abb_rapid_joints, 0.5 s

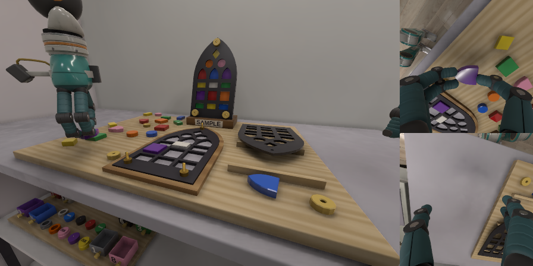R joints 132 100 -106 132 -76 78 145, 375 -299 931, 0 0 -100, 0 100 0, 126, tips 0 -75 146, 12 74 147, -12 74 147. L joints 135 75 -121 110 -72 63 77, 483 257 880, 0 0 -100, 89 45 0, 29, tips 0 25 130, 12 -22 131, -12 -20 130. Torso joints 408. Base. Camera 192 5 981, 95 5 -31, 6 -100 0
T_ROB_R: MoveAbsJ [132.3,99.6,-106.0,131.8,-76.5,78.0,145.0], vmax, fine, tool0;
T_ROB_R: g_MoveTo 126.1;
T_ROB_R: Set_thumb [0.0,-74.9,145.6];
T_ROB_R: Set_index [11.5,73.6,146.7];
T_ROB_R: Set_middle [-11.5,73.6,146.7];
T_ROB_L: MoveAbsJ [134.9,75.4,-121.2,109.6,-72.5,62.5,77.2], vmax, fine, tool0;
T_ROB_L: g_MoveTo 29.1;
T_ROB_L: Set_thumb [0.0,24.9,129.6];
T_ROB_L: Set_index [11.5,-22.5,130.8];
T_ROB_L: Set_middle [-11.5,-20.2,130.5];
Set_torso [408.4];
Set_base [0.0,0.0,0.0];

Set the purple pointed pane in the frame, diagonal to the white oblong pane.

T_ROB_L: MoveAbsJ [131.9,68.5,-114.1,107.2,-72.1,64.7,35.1], vmax, fine, tool0;
T_ROB_L: g_MoveTo 14.0;
T_ROB_L: Set_thumb [0.0,17.4,126.1];
T_ROB_L: Set_index [11.5,-14.5,127.9];
T_ROB_L: Set_middle [-11.5,-14.2,128.5];
